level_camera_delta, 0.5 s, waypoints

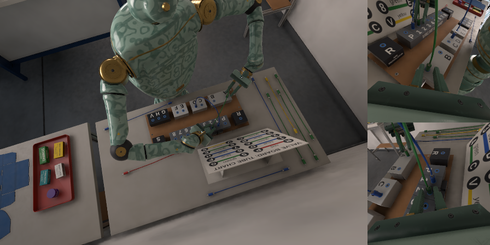R 84 911 283, 58 59 56, 69 1 -73, 24. L 201 904 489, -59 60 -55, -69 -1 73, 24. Base. Camera 1801, -7 94 33, 100 7 0

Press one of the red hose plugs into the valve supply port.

R482460481498499497500 L546427542498502496500 B500500500
